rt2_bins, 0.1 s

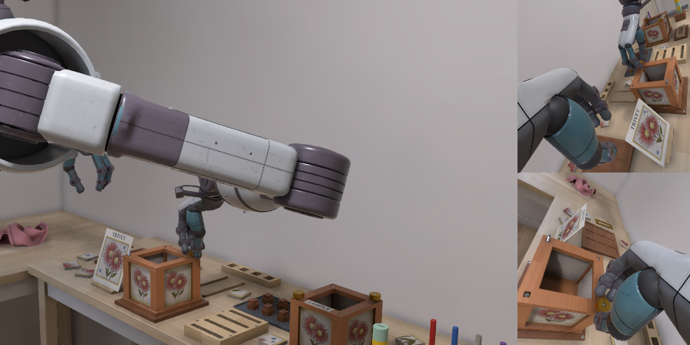R 547 131 152, 2 4 -100, 24 97 5, 24, tips 18 36 152, 34 79 154, 9 82 154. L 435 474 270, 13 -12 -99, -71 68 -17, 36, tips 22 -30 153, 34 -86 155, 9 -86 154. Base. Camera -369 -1225 652, 63 76 -18, 77 -64 2

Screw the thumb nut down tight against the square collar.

0 129 127 129 127 128 150 198 128 128 128 127 129 128 128 128 128 128 128 128 128 128 128 177 128 128 128 128 128 128 128 128 128 128 128 128
